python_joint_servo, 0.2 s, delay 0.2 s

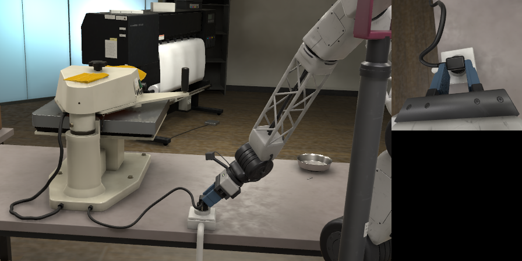R joints 4 -22 43 128 94 32 -134, 513 68 90, 50 50 -71, 71 -70 1, 33. Camera -573 1097 731, 72 -64 -27, -66 -75 3
arm.servo_j([0.065, -0.390, 0.755, 2.239, 1.643, 0.559, -2.345])
arm.gripper.move(0.033)

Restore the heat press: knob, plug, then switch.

arm.servo_j([0.057, -0.371, 0.770, 2.232, 1.670, 0.546, -2.378])
arm.gripper.move(0.020)
